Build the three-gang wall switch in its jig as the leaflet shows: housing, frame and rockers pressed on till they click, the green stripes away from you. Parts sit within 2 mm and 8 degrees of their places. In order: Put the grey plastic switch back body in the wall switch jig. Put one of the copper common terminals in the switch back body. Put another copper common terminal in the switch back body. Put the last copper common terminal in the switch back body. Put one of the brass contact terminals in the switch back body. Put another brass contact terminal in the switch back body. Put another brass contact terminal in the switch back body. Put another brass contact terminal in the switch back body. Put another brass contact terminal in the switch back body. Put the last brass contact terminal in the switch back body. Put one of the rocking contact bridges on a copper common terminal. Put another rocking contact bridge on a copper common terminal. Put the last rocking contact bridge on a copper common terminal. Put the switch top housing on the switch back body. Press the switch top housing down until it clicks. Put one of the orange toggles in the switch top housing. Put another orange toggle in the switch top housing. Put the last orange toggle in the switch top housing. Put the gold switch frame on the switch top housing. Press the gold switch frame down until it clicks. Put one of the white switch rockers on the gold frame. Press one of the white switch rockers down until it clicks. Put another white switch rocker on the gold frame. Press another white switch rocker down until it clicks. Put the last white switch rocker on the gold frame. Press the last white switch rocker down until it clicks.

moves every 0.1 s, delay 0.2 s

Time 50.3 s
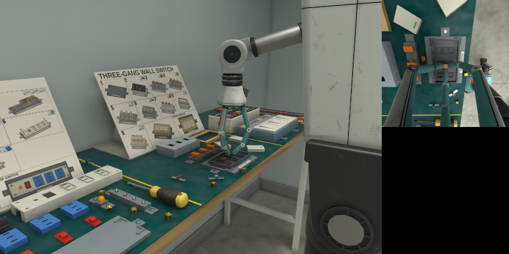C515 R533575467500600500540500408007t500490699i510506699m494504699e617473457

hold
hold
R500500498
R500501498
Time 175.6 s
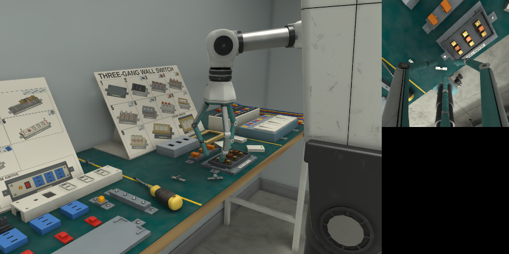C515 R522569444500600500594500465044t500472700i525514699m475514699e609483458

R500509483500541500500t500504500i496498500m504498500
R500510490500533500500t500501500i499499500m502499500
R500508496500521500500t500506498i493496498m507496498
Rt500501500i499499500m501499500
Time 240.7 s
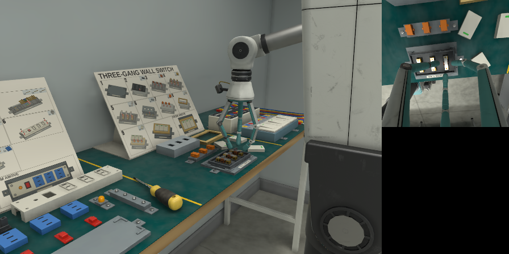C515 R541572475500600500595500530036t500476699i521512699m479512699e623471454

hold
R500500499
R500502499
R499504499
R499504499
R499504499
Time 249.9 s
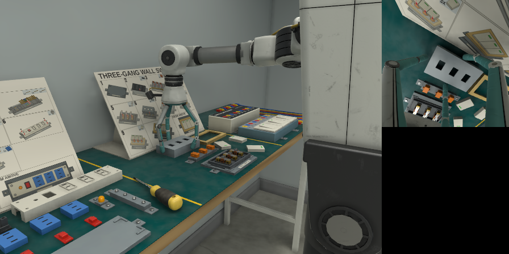C515 R490579491500600500561500579104t500442699i550529699m449529700e573496460

hold
Rt500506500i496497500m504497500
Rt500505500i496498500m504498500
Rt500505500i496498500m504498500
Rt500500501i500501500m504498500
R500499499t500499500i501500500m504498500
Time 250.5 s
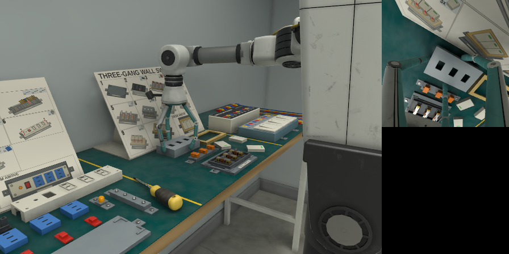C515 R490579491500600500561500579092t500449700i547527699m456525700e573496460

Rt500507500i492495500m507496500
Rt500514498i483490498m516491498
Rt500520497i476487497m523487496
Rt500518498m523487496
Rt500516498
Ri477487497
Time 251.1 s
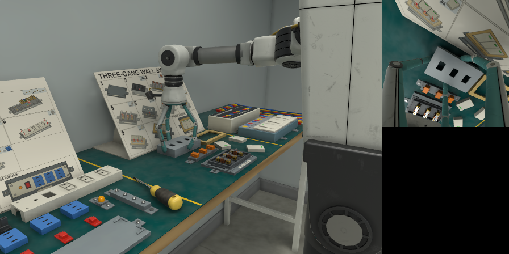C515 R490579491500600500561500579086t500453699i545526699m457524699e573496460

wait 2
R500489498
R501479498
R503469497
R506466494
R513469490
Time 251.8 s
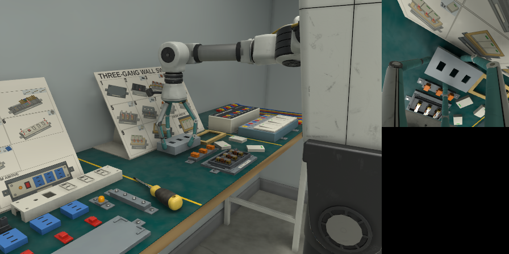C515 R490574491500600500561500579086t500453699i545526699m457525699e574495461

R520476484
R530484477500499500500i477488497m523488496
R538491471
R547495465
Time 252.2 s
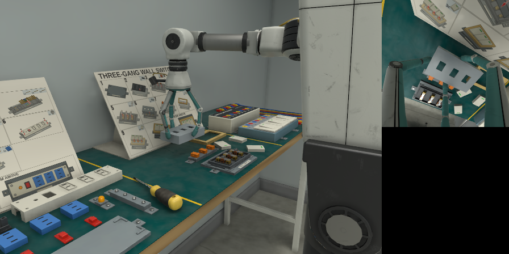C515 R496566487500600500561500580086t500453699i545526699m457525699e582491462

R554497460
R558498457
R556499457
R550501461499499499500
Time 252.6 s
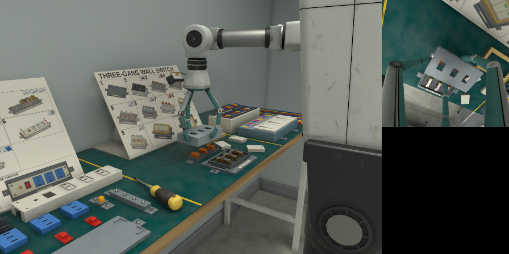C515 R513565475499600501560500580086t500453699i545526699m457525699e601485460

R541505468
R530511477
R519517485
R510518492
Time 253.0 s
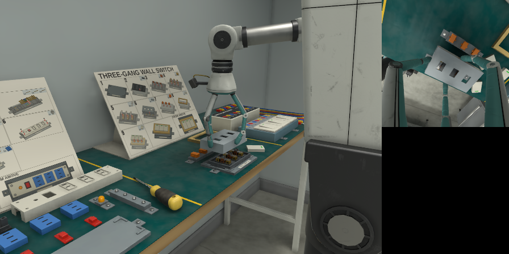C515 R528566464500600500559500580086t500453699i545526699m457525699e615478457

R504516496
R502510498i476489496m524489496
hold
hold
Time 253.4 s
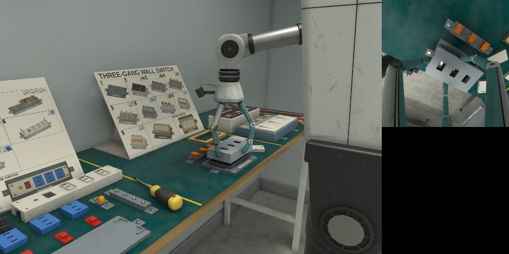C515 R530572462500600500559500581086t500453699i545526699m457525699e616478456

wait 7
R499499499501499500500
R499501499
R499502499
R500503499
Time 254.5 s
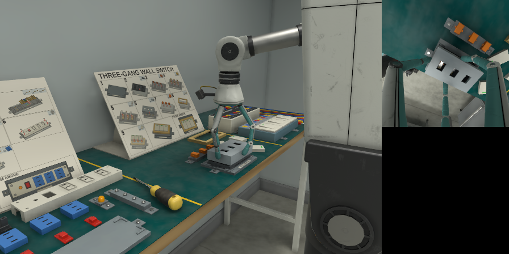C515 R530573462500600500559500581086t500453699i545527699m457525699e616478456

R500503499
R500503498
R500503498
R500503498
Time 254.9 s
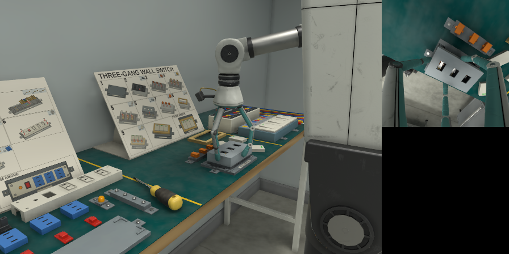C515 R530575462500600500559499581086t500453699i545527699m457525699e616479456

R500503499i475489497m525489496
R500503499
hold
R500499499t499514499m524490497
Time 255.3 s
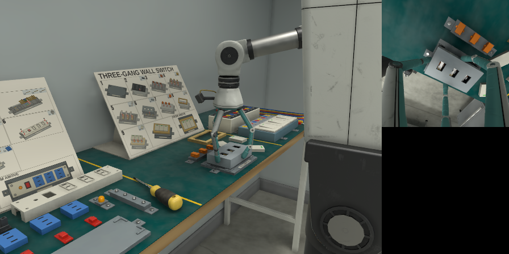C515 R530576462500600501559499581086t500454699i544527699m457525699e615479456

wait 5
Rt499512499i479491497m521491497
Rt500505499i491496499m509496499
Rt500499500i501500500m499500500
Rt500499500i501500500m499501500
Rt500498500i501501500m499501500
Rt500498500i501501500m499501500
Rt500495500i503502500m497502500
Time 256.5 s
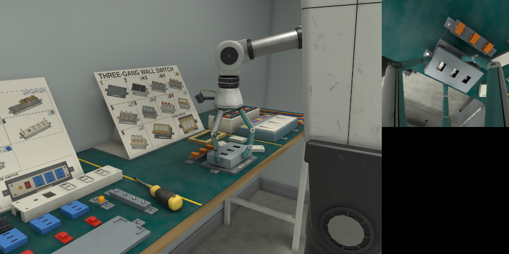C515 R530576462500600501559499581092t500451699i547528699m455527699e616479456

Rt500492500i506503500m494503500
Ri505502500m496502500
R500498498i501500500
Rt500499501i498498500
hold
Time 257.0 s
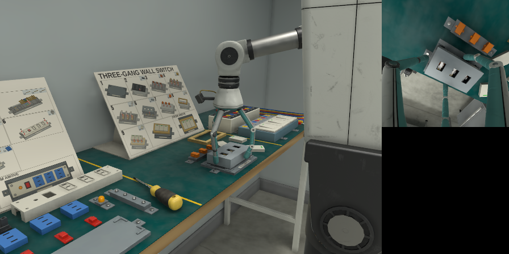C515 R530576462500600501559499581103t500443699i551530699m450529699e616479456

hold
R500494499
R500489499
R500485498
R501484498
R501488499
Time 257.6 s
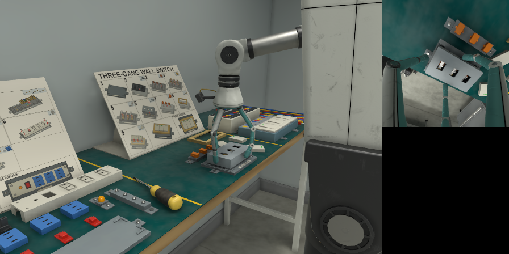C515 R530574462500600500559499581102t500443700i550529699m450529699e616478456

hold
hold
hold
R500499498
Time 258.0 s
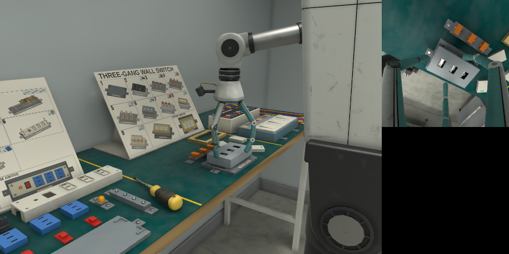C515 R530570462500600501559499581102t500443700i550529699m450529699e617477456

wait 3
Rt500501500i498499500m501499500
Rt500507500i493496500m506496500
Rt500512500i489494500m510494500
Rt500512500i489494500m510494500
Rt500512500i490494500m510494500
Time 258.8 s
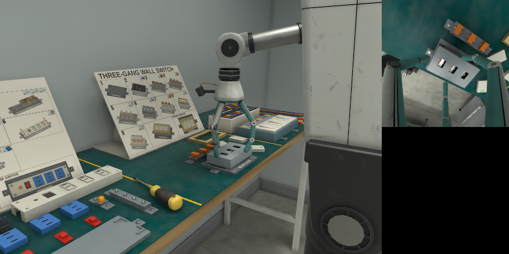C515 R530571462500600501559499581089t500450700i544525699m456526699e616477456

Rt500502500i497498500m503498500
Rt500508499i491494499m510494499
Rt500503500i498498500m503499500
Rt500504500i496497500m504498500
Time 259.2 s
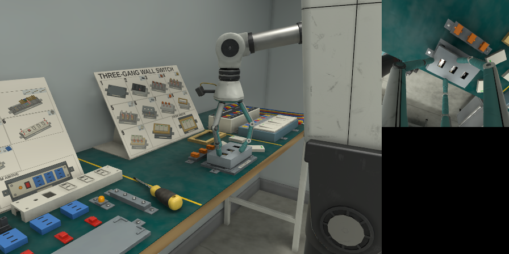C515 R530571462500600501559499581068t500459700i534520699m465520699e616477456

Ri501501501m499500501
R500498499
hold
R501498500
R501499500
R501499500
hold
